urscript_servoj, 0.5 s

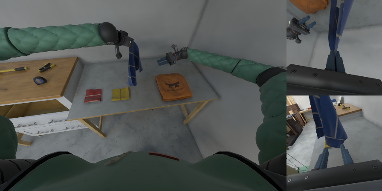R joints 74 47 -88 86 153 -56 -89, 837 -134 1078, -12 93 -34, 99 13 0, 34. L joints 95 50 -92 125 46 -54 -117, 776 77 1255, 72 -40 -56, 47 88 -1, 2. Torso joints 804. Base. Head 0 53. Camera 140 -1 1554, 60 0 -80, 0 -100 0
servoj([1.2993, 0.8244, -1.5332, 1.5080, 2.6632, -0.9761, -1.5560]) # right
rq_move(175) # right
servoj([1.6538, 0.8710, -1.6130, 2.1787, 0.7953, -0.9491, -2.0377]) # left
rq_move(250) # left
set_torso([0.804])
set_base([0.000, 0.000, 0.0000])
set_head([0.0001, 0.9192])

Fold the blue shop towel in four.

servoj([1.6423, 0.8917, -1.6150, 2.1809, 0.7802, -0.8629, -2.0994]) # left
rq_move(245) # left
set_base([0.000, 0.000, -0.0001])
set_head([-0.0013, 0.9187])
